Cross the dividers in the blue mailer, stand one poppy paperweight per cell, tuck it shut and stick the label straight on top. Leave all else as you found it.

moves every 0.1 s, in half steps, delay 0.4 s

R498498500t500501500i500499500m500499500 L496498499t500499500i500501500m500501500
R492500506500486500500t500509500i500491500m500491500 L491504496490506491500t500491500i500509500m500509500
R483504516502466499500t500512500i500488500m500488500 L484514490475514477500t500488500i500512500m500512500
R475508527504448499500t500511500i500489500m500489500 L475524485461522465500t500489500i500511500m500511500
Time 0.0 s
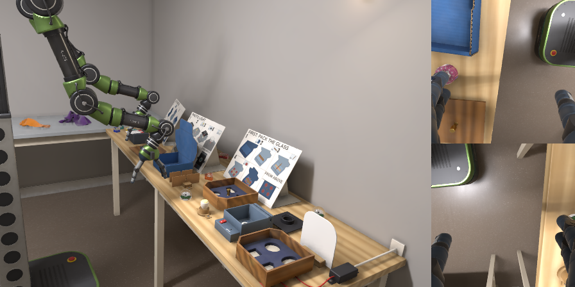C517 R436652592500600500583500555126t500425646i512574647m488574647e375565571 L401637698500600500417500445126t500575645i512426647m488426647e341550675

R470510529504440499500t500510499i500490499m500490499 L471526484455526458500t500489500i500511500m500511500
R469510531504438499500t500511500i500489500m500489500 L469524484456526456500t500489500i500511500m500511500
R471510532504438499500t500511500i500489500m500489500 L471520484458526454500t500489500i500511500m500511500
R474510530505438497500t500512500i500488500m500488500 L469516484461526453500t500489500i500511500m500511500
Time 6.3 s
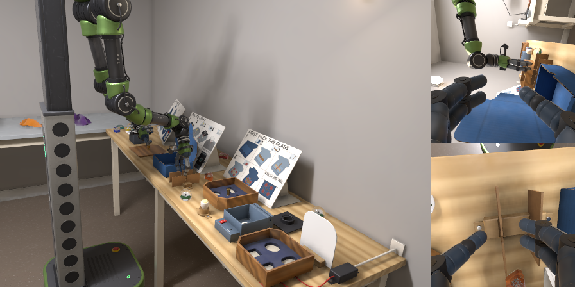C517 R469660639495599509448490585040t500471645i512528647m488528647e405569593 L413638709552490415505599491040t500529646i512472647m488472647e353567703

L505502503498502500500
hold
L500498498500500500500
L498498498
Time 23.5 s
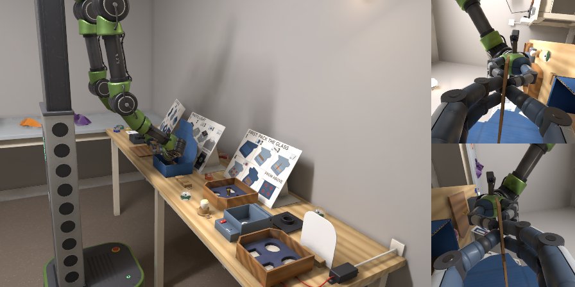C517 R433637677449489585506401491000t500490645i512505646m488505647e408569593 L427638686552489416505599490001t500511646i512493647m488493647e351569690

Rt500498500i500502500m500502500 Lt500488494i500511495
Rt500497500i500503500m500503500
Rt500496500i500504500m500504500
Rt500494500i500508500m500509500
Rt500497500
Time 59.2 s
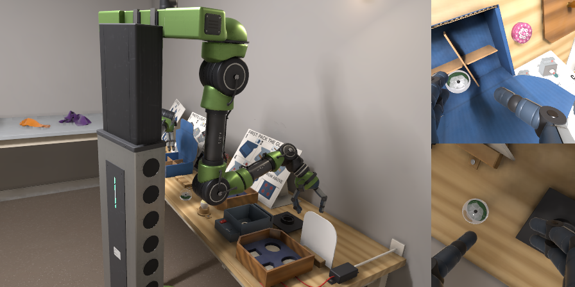C517 R606653540522597489412525540065t500458645i512541646m488541647e507621508 L445637699506588547486454588056t500498639i512425646m488425646e430620576

R553504468
R524500485
hold
hold
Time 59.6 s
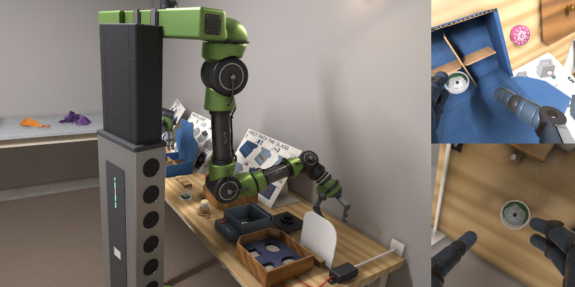C517 R627656529524596487415528546065t500458645i512541646m488541647e520620514 L444636699505588547486454588056t500498639i512425646m488425646e430620576

hold
hold
hold
hold
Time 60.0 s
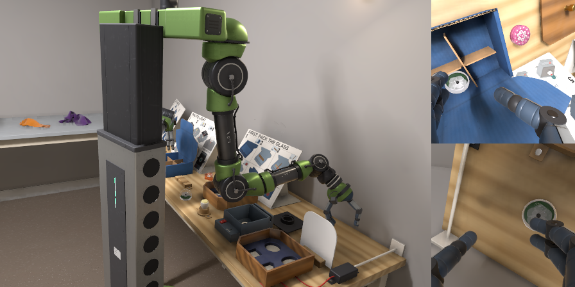C517 R632656526525596486417529547065t500458645i512541646m488541647e522620514 L444636699505588547486454588056t500498639i512425646m488425646e430620576

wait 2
Rt500515500i500514499m500515499
Rt500512502i500512500m500513500
Rt500512501i500514499m500514499
Rt500512500i500510499m500510499
Rt500514499i500508500m500508500
Rt500514499i500506500m500506500
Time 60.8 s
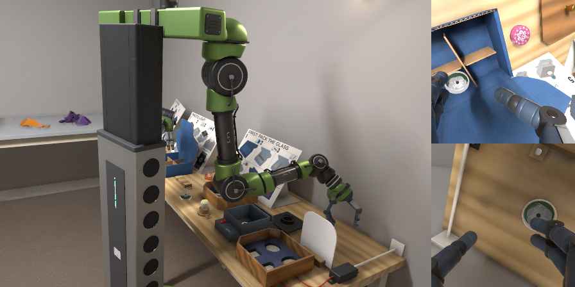C517 R632656526526596486417529547065t500461646i512543646m488544647e522620514 L444636699505588547486454588056t500498639i512425646m488425646e430620576

Rt500514498i500505500m500506500
Rt500513497i500505500m500506500
Rt500509498i500505500m500506500
Ri500505500m500506500
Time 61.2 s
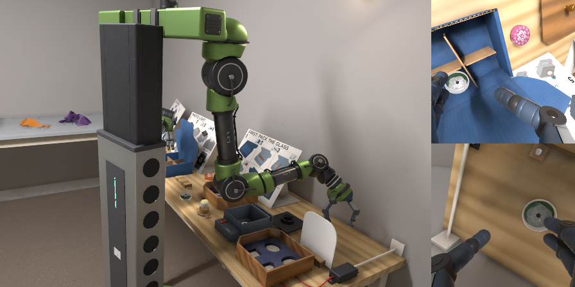C517 R632656526526596486417529547064t500478646i512558646m488559646e522620514 L444636699505588547486454588056t500498639i512425646m488425646e430620576

Ri500505500m500506499
Ri500505500m500506499
Ri500505500m500506499
R497502500i500505499m500506499
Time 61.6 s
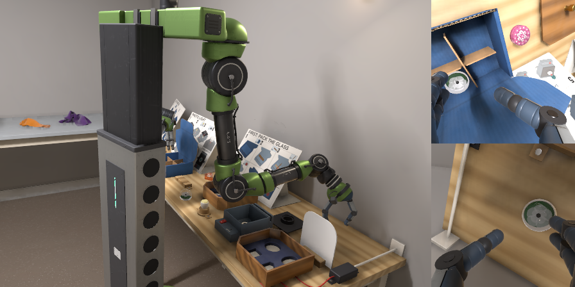C517 R632656526526596486417529547055t500493644i512565646m488567646e522620514 L444636699505588547486454588056t500498639i512425646m488425646e430620576

R496522501i500506499m500506498
R494544503i500506498m500506497
R496560501i500506498m500505498
R497560500i500506498
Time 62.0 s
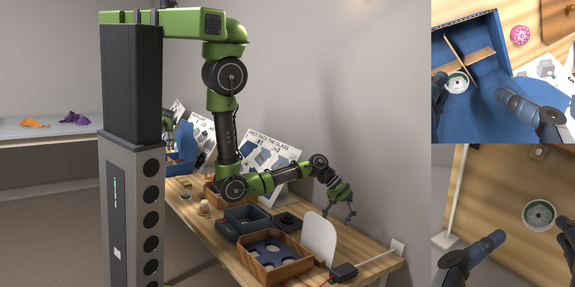C517 R632656526526596486417529547062t500495644i512572646m488576645e522620514 L444636699505588547486454588056t500498639i512425646m488425646e430620576

R499554499
R499544499i500503499
R499526499
hold
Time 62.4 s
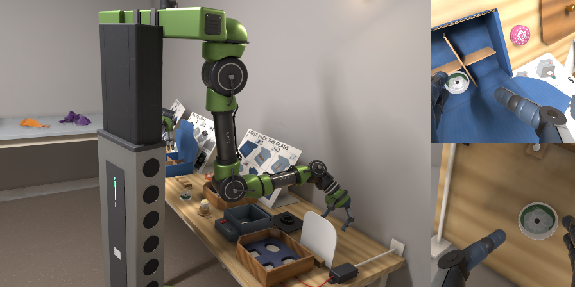C517 R632665526526596486417529547068t500495644i512579644m488583642e521620514 L444636699505588547486454588056t500498639i512425646m488425646e430620576

hold
hold
Rt500509495i500494503m500494503
Rt500519488i500494502m500494502
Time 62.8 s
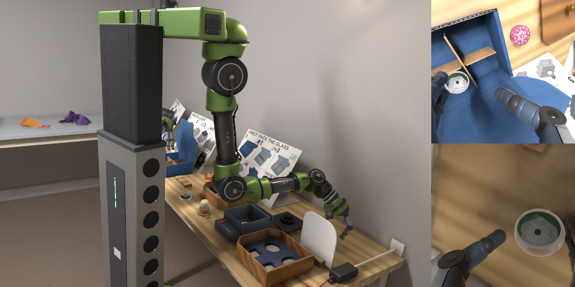C517 R632672526526596486417529547071t500495644i512583643m488583642e521620514 L444636699505588547486454588056t500498639i512425646m488425646e430620576

Ri500484506m500484506
Rt500512491i500484506m500484506
Rt500510490i500484505m500484505
Rt500514487i500484505m500484505
R500500500m500484505
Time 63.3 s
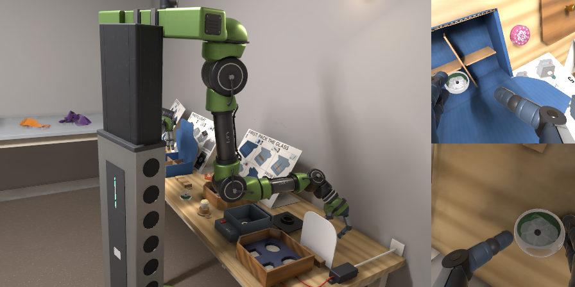C517 R632672526526596486417529547053t500507637i512578645m488578645e521620514 L444636699505588547486454588056t500498639i512425646m488425646e430620576

Rt500512489i500484505
Rt500512490
Rt500511491
hold
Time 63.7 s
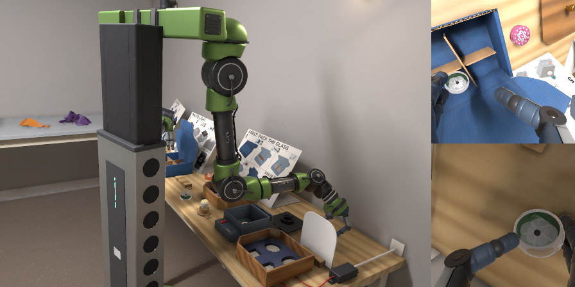C517 R632672526525596486416529547048t500510633i512575646m488575646e521620514 L444636699505588547486454588056t500498639i512425646m488425646e430620576

hold
R499476499
R499448499
R496412496
R487390493
R473382484
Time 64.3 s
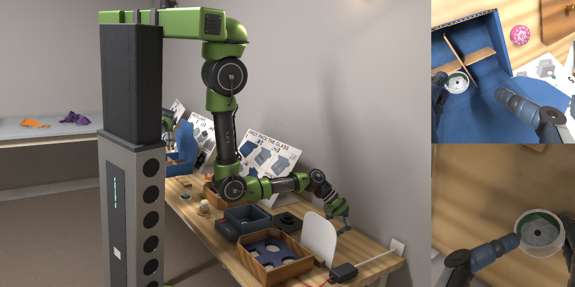C517 R632672526525596486416529547047t500510633i512575646m488575646e521620514 L444636699505588547486454588056t500498639i512425646m488425646e430620576

R459384476
R448388470
R444390466
R439392464
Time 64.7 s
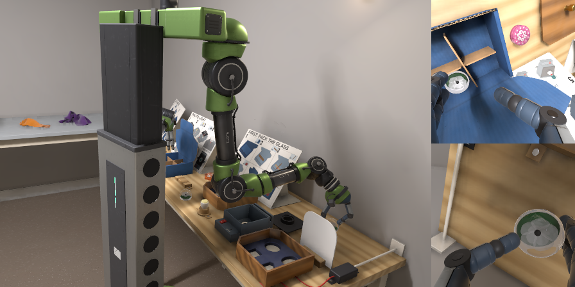C517 R631656526526596486417530547047t500510633i512575646m488575646e521620514 L444636699505588547486454588056t500498639i512425646m488425646e430620576

R437398461
R438408463
R445422467
R462450479
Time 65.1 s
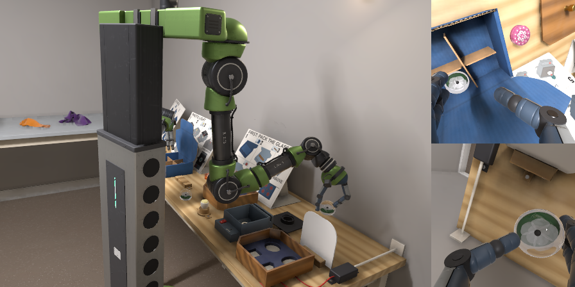C517 R622636520526595486417530547047t500510633i512575646m488575646e517620512 L444636699505588547486454588056t500498639i512425646m488425646e430620576

hold
hold
hold
hold
